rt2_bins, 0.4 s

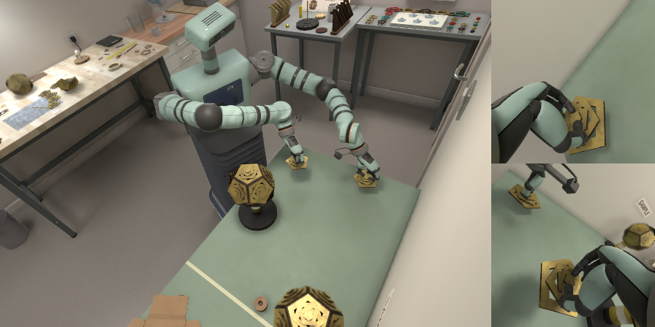R 485 94 115, 0 0 -100, 98 -19 0, 8, tips 14 24 90, 15 53 92, 5 37 56. L 683 271 55, 0 0 -100, -96 -27 0, 8, tips 14 -24 91, 15 -52 92, 6 -37 56. Base. Camera 1074 -361 927, -64 26 -73, 52 84 -16

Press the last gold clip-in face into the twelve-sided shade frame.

0 128 128 128 128 128 128 255 128 128 128 128 128 128 128 128 128 128 128 128 128 128 128 255 128 128 128 128 128 128 128 128 128 131 94 150
